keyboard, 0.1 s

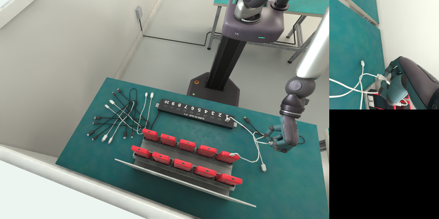R 375 614 145, -50 84 -23, 34 -6 -94, 1, tips 17 34 106, 19 56 108, 7 45 63, -10 43 57, -22 42 51. Base. Camera 754, -5 89 45, 100 6 0

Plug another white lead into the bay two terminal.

> a10 r6 w2 k1 q3 j3 x1
